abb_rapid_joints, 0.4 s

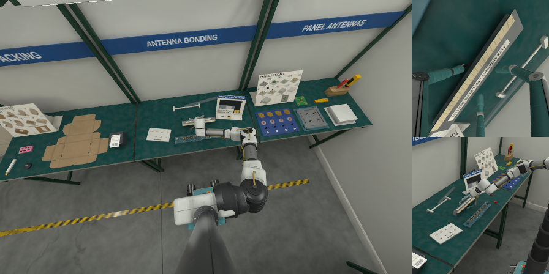R joints 64 24 -99 84 29 -57 78, 723 -32 38, 57 6 -82, 81 9 57, 76, tips 0 -46 200, 38 22 199, -38 22 199. Torso joints 457. Base. Camera 39 -16 1160, 41 -6 -91, -16 -99 0
MoveAbsJ [63.8,23.9,-99.1,84.5,29.2,-56.5,78.1], vmax, fine, tool0;
g_MoveTo 75.8;
Set_thumb [0.0,-46.0,200.1];
Set_index [37.7,21.9,199.2];
Set_middle [-37.5,21.6,199.3];
Set_torso [457.3];
Set_base [0.0,0.0,0.0];

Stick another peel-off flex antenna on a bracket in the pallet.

MoveAbsJ [63.8,24.2,-99.0,84.8,29.1,-56.7,78.2], vmax, fine, tool0;
g_MoveTo 76.2;
Set_thumb [0.0,-45.9,200.1];
Set_index [37.6,21.6,199.3];
Set_middle [-37.8,21.7,199.3];
Set_base [0.1,0.0,0.0];
